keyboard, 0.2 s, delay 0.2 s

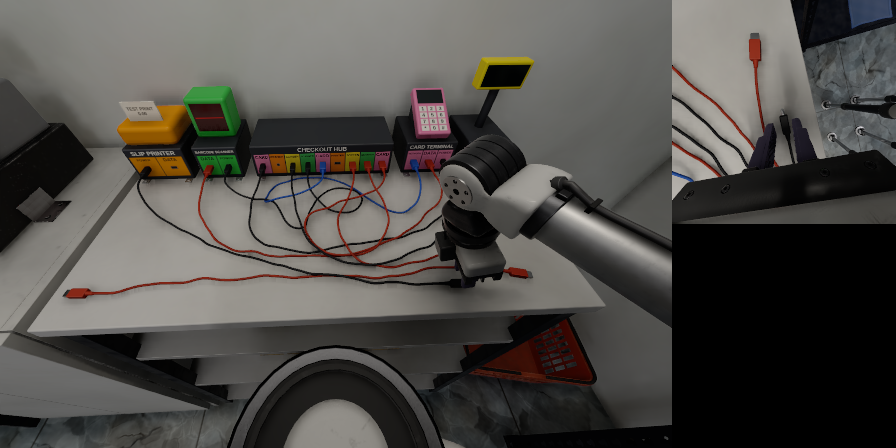R 223 386 227, 29 96 1, 2 0 -100, 23. Base. Head 0 49. Camera 429, 0 75 66, 100 0 0

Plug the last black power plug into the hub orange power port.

> f8
